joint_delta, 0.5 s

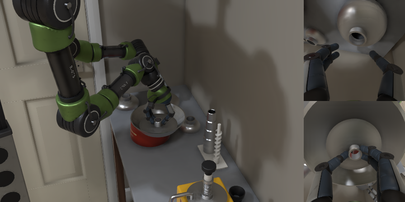R joints -28 2 96 -37 -89 -104, 469 -85 163, -3 3 -100, -64 77 4, 25, tips 0 -21 144, 12 21 146, -12 21 146. L joints 1 19 57 -23 -43 -91, 677 211 91, 37 -38 -85, 42 88 -21, 74, tips 0 46 146, 12 -45 147, -12 -45 147. Torso joints 815. Camera -176 -1160 1101, 41 72 -56, 86 -51 -2

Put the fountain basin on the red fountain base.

R399627354493454591485t500527487i500478491m500476490 L500499502501500500501t500500500i500500500m500500500
